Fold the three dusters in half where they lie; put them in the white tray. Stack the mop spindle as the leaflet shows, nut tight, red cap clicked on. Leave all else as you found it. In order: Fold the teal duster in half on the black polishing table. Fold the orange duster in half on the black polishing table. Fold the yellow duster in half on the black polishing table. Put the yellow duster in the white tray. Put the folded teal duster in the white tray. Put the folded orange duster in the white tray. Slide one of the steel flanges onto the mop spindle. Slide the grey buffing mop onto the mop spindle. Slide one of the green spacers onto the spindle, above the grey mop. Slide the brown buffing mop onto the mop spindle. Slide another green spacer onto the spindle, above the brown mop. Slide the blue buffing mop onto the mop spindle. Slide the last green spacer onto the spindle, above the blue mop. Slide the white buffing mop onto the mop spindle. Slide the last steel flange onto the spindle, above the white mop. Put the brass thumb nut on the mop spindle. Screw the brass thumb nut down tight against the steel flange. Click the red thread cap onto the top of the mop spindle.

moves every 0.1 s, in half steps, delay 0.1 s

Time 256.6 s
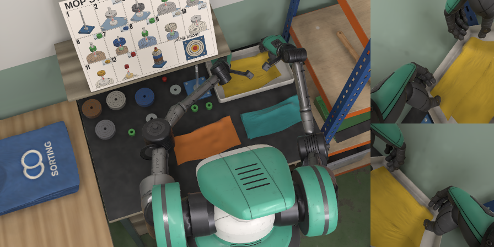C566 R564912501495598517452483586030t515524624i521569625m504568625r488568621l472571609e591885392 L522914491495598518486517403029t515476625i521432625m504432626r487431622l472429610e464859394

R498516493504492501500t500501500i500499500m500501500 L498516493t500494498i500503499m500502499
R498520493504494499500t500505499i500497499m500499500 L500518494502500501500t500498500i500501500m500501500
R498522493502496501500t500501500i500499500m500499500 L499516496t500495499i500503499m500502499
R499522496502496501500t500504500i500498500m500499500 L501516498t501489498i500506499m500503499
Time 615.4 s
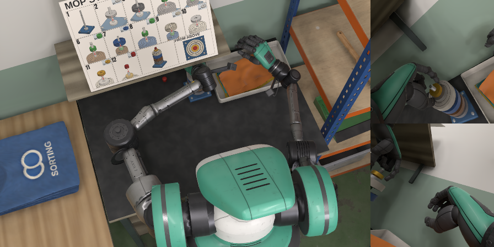C566 R538896499422534553477406525020t515529624i521564625m504565625r488564622l472567609e582889389 L495887474492597522534523409020t505478624i525429626m507456569r490459563l478459556e438846389

Lt512501500i489500500
Lt506494499i496507499
Lt502487498i500513498
Lt501486498i502514498
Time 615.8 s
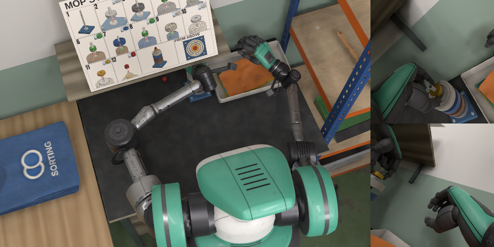C566 R538896499422534553476406525020t515529624i521564625m504565625r488564622l472567609e582889389 L495887474492597522534523409017t516477624i515433625m507456569r490459563l478459556e438846389

Lt498489498
Lt497489498i503511497
Lt496489498i504511497
Lt494488498i505512497
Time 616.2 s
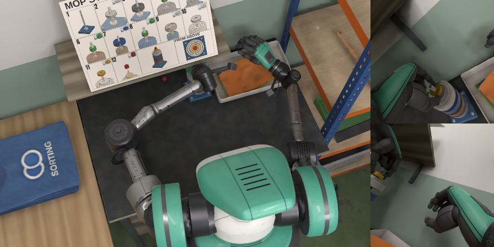C566 R538896499422534553477406525020t515529624i521564625m504565625r488564622l472567609e582889389 L495886474492597522534523409016t515476624i517434625m507456569r490459563l478459556e438846389

Lt493486498i505512497
Lt493485498i505513497
Lt494485498i504514497
Lt496484498i502514497
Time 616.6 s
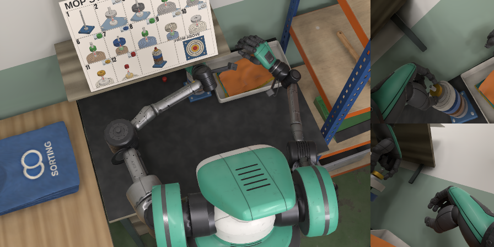C566 R538896499422534553477406525020t515529624i521564625m504565625r488564622l472567609e582889389 L495886474492597522534523409012t507473625i526436626m507456569r490459563l478459556e438846389

Lt497484498
Lt492498499i504500500
Lt491501499i505497500
Lt494503499i503496500
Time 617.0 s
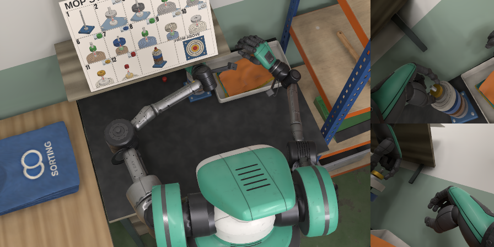C566 R538896499422534553477406525020t515529624i521564625m504565625r488564622l472567609e582889389 L495886474492597522534523409010t498472625i532437626m507456569r490459563l478459556e438846389

Lt503506500i496494500
Lt512508500i488492500
Lt518507500i483493500
Lt515503499i487498499
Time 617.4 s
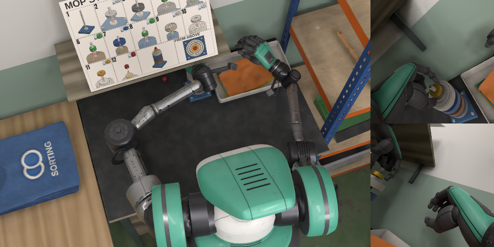C566 R538896499422534553477406525020t515529624i521564625m504565625r488564622l472567609e582889389 L495887474492597522534523409022t508479625i521428626m507456569r490459563l478459556e438846389

L500500500t508497499i493504499
Lt503490498i499511498
Lt501486498i501514498
Lt498488498i502512498
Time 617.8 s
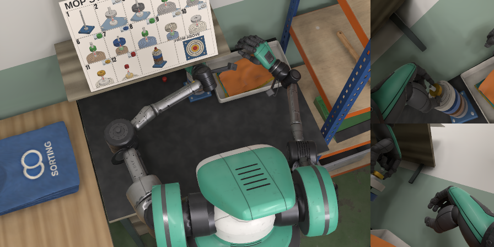C566 R538896499422534553477406525020t515529624i521564625m504565625r488564622l472567609e582889389 L495887474492597522534523409018t516477624i515433625m507456569r490459563l478459556e438846389

Lt497488498
Lt496488497i504512497
Lt495487498i505512497
Lt494486498i506513497
Lt495485498i506514497
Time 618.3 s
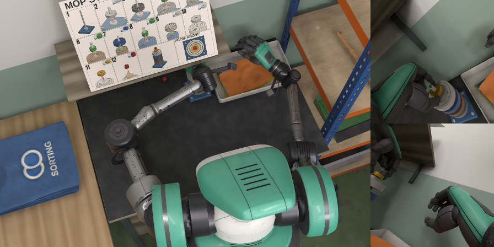C566 R537896499422534553476406525020t515529624i521564625m504565625r488564622l472567609e582889389 L495887474492597522534523409016t511475624i519433626m507456569r490459563l478459556e438846389

Lt496485498i505514497
Lt496485498i502514497
Lt498485498i500513497
Lt494498500i504501500
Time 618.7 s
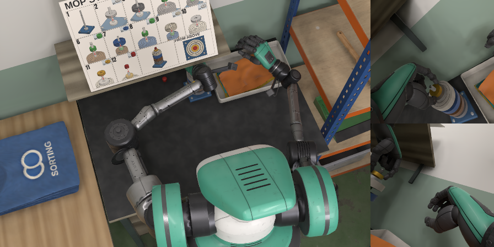C566 R538896499422534553477406525020t515529624i521564625m504565625r488564622l472567609e582889389 L495886474492597522534523409010t504472625i528437626m507456569r490459563l478459556e438846389

Lt492500499i505499499
Lt493501499i504497500
Lt500504500i499495500
Lt509508500i491492500
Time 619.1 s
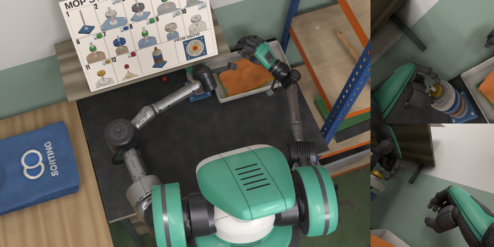C566 R538896499422534553477406525020t515529624i521564625m504565625r488564622l472567609e582889389 L495887474492597522534523409012t496472624i534436625m507456569r490459563l478459556e438846389

Lt516508500i484493500
Lt517506500i484495500
Lt511500499i490501499
Lt505493499i497508499
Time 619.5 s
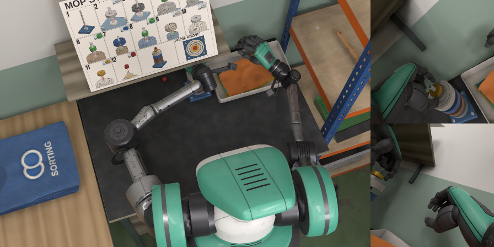C566 R538896499422534553477406525020t515529624i521564625m504565625r488564622l472567609e582889389 L495887474492597522534523409024t514481625i516427626m507456569r490459563l478459556e438846389

Lt501487498i501514498
Lt498487498i502513498
Lt497488498
Lt496488497i503512497
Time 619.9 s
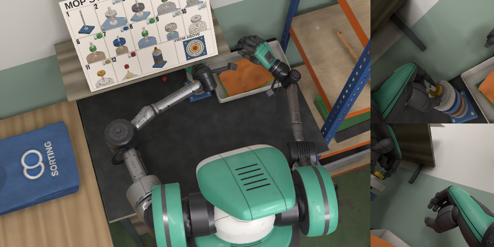C566 R538896499422534553477406525020t515529624i521564625m504565625r488564622l472567609e582889389 L495887474492597522534523409018t516477624i515433625m507456569r490459563l478459556e438846389

Lt495487497i504512497
Lt494486498i506513497
Lt493485498i506513497
Lt496485498i506514497
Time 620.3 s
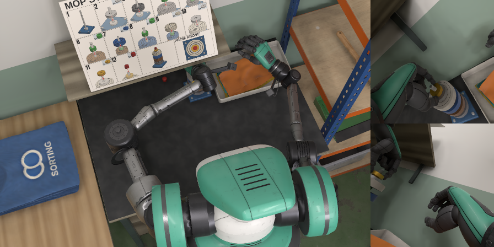C566 R537896499422534553476406525020t515529624i521564625m504565625r488564622l472567609e582889389 L495886474492597522534523409014t508474624i522434626m507456569r490459563l478459556e438846389

Lt497485498i504514497
Lt498485498i502514497
Lt493497500i504502500
Lt492499499i504500500
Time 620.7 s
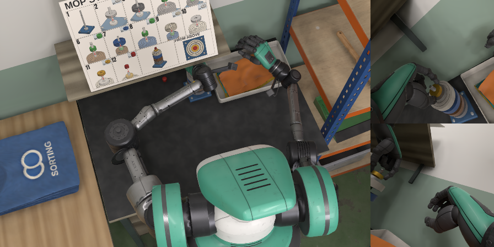C566 R538896499422534553477406525020t515529624i521564625m504565625r488564622l472567609e582889389 L495886474492597522534523409010t502472625i530438626m507456569r490459563l478459556e438846389

Lt493501499i504498500
Lt498503500i501496500
Lt505507500i494493500
Lt514508500i487492500
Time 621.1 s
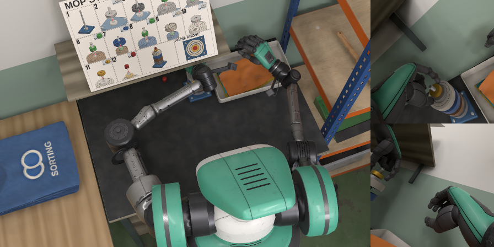C566 R538896499422534553477406525020t515529624i521564625m504565625r488564622l472567609e582889389 L495887474492597522534523409015t498475625i531433626m507456569r490459563l478459556e438846389

Lt518507500i483494500
Lt514503499i488499499
Lt507496499i495505499
Lt502489498i500511498
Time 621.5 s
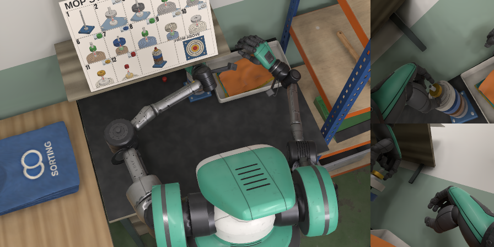C566 R538896499422534553477406525020t515529624i521564625m504565625r488564622l472567609e582889389 L495887474492597522534523409022t516479624i515430625m507456569r490459563l478459556e438846389

Lt500486498i501514498
Lt497488498
Lt496488498i502512498
Lt495488498i504512497
Lt495487498i506512497
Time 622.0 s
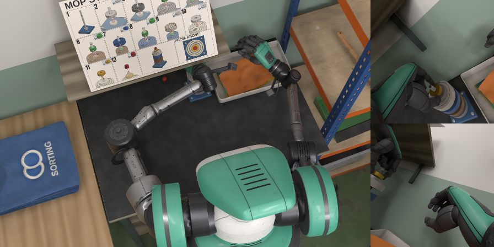C566 R538896499422534553477406525020t515529624i521564625m504565625r488564622l472567609e582889389 L495887474492597522534523409017t515477624i515433626m507456569r490459563l478459556e438846389

Lt493486497i506513496
Lt492484497i505514496
Lt493483498i504514497
Lt496484498
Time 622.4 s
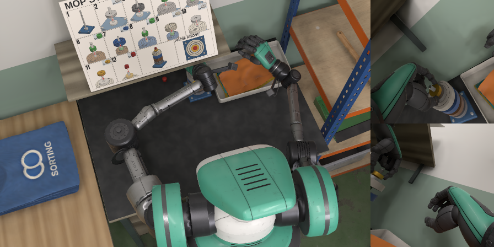C566 R538896499422534553477406525020t515529624i521564625m504565625r488564622l472567609e582889389 L495886474492597522534523409013t507474624i524436625m507456569r490459563l478459556e438846389

Li500513497
Lt493498499i504501500
Lt492501500i506498500
Lt494502500i504497500
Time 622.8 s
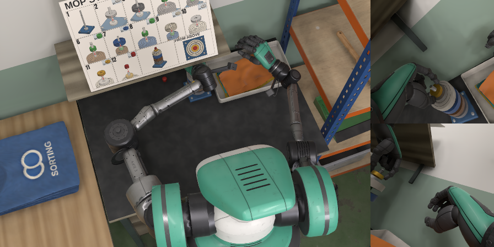C566 R538896499422534553477406525020t515529624i521564625m504565625r488564622l472567609e582889389 L495886474492597522534523409010t500472624i531437626m507456569r490459563l478459556e438846389

Lt502505500i498495500
Lt511508500i490493500
Lt517508500i484493500
Lt516505499i485495500
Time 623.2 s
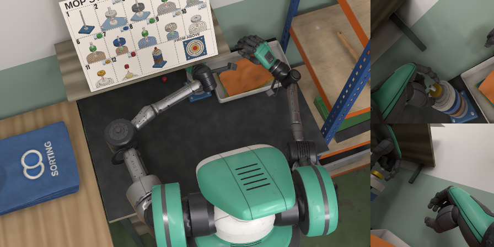C566 R538896499422534553477406525020t515529624i521564625m504565625r488564622l472567609e582889389 L495887474492597522534523409020t504478625i526430626m507456569r490459563l478459556e438846389

Lt509498499i491502500
Lt504491498i498509498
Lt501486498i501514498
Lt498487498i502513498
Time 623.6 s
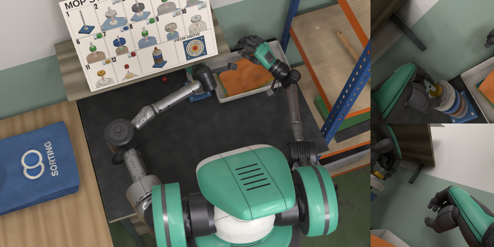C566 R538896499422534553477406525020t515529624i521564625m504565625r488564622l472567609e582889389 L495887474492597522534523409019t516477624i515432625m507456569r490459563l478459556e438846389

Lt497488498i502512498
Lt496488498i503512497
Lt495487497i504512496
Lt494486497i506513496
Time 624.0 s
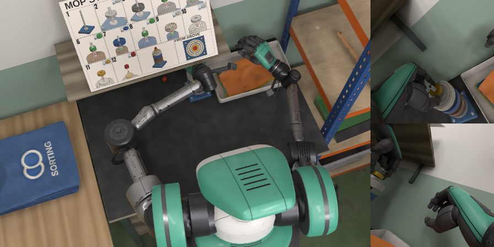C566 R538896499422534553477406525020t515529624i521564625m504565625r488564622l472567609e582889389 L495887474492597522534523409018t515477625i516433626m507456569r490459563l478459556e438846389

Lt493485498i506514497
Lt495485498i505514497
Lt497485499i503514497
Lt498485498i501514497
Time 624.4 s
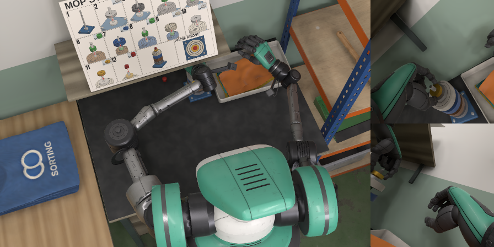C566 R538896499422534553477406525020t515529624i521564625m504565625r488564622l472567609e582889389 L495886474492597522534523409012t506473625i526436626m507456569r490459563l478459556e438846389

Lt493497500i504502500
Lt492500499i504499500
Lt493501499i504498499
Lt499504499i501496499
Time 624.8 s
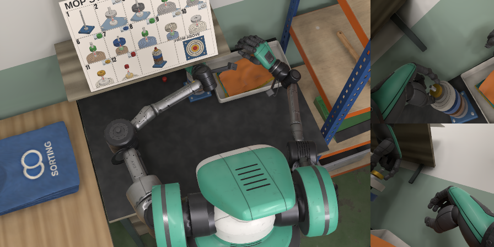C566 R538896499422534553476406525020t515529624i521564625m504565625r488564622l472567609e582889389 L495887474492597522534523409010t498472625i532437626m507456569r490459563l478459556e438846389

Lt507507500i493493500
Lt515509500i486492500
Lt517507500i483494500
Lt513501500i489499500
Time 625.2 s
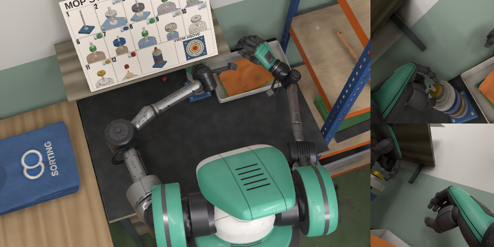C566 R538896499422534553477406525020t515529624i521564625m504565625r488564622l472567609e582889389 L495887474492597522534523409022t508479625i522429625m507456569r490459563l478459556e438846389

Lt506494499i496507499
Lt502487498i501513498
Lt501486498i502514498
Lt497488498
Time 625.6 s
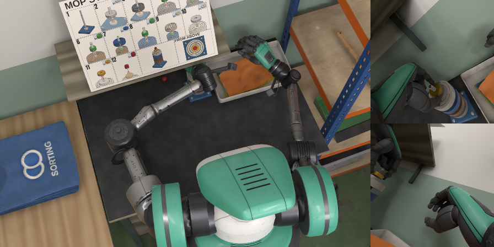C566 R538896499422534553477406525020t515529624i521564625m504565625r488564622l472567609e582889389 L495887474492597522534523409017t517477624i515433625m507456569r490459563l478459556e438846389

Lt496488498i502511498
Lt495488497i504512497
Lt494487497i505512496
Lt493485497i506513496
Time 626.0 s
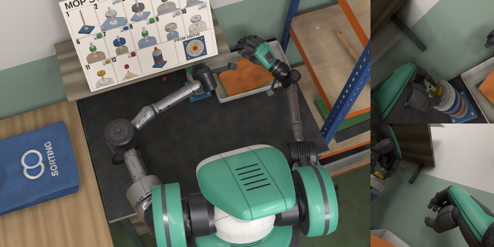C566 R538896499422534553477406525020t515529624i521564625m504565625r488564622l472567609e582889389 L495887474492597522534523409017t515477624i518433626m507456569r490459563l478459556e438846389

Lt492484498i506514497
Lt493483498i504514497
Lt494483498
Lt495483497i499513497
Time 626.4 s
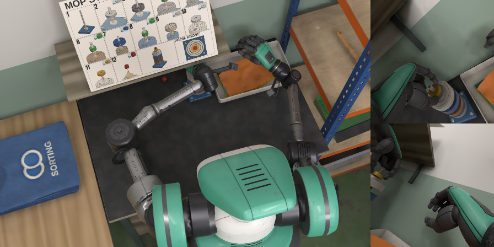C566 R538896499422534553477406525020t515529624i521564625m504565625r488564622l472567609e582889389 L495886474492597522534523409011t505473625i528438625m507456569r490459563l478459556e438846389

Lt492498499i504500500
Lt491501499i505498500
Lt494503499i503496500
Lt503506500i496494500
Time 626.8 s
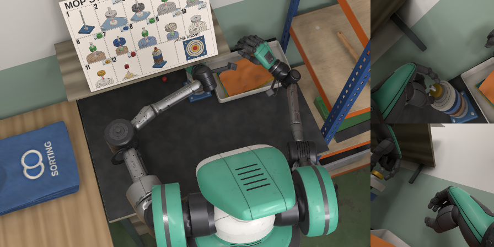C566 R538896499422534553477406525020t515529624i521564625m504565625r488564622l472567609e582889389 L495887474492597522534523409012t496473624i533436625m507456569r490459563l478459556e438846389

Lt512508500i488492500
Lt518507500i484493500
Lt515503500i487497500
L500498500t508497499i493504499
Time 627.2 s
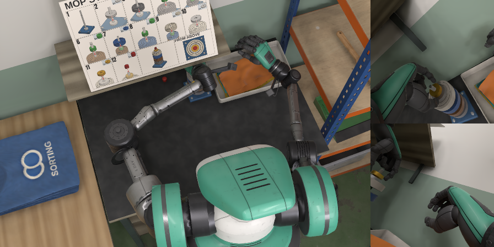C566 R538896499422534553477406525020t515529624i521564625m504565625r488564622l472567609e582889389 L495887474492597522534523409024t514480625i517427626m507456569r490459563l478459556e438846389

Lt503490499i499511499
Lt501486498i501514498
Lt498488498i502512498
Lt497488497
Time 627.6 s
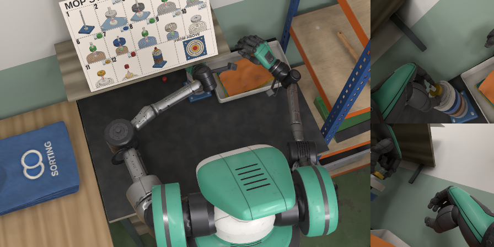C566 R538896499422534553477406525020t515529624i521564625m504565625r488564622l472567609e582889389 L495886474492597522534523409017t516477624i515433625m507456569r490459563l478459556e438846389

Lt496488497i503511497
Lt495487498i505512497
Lt494486498i506512497
Lt493484498i506513497
Lt496484498i505514497
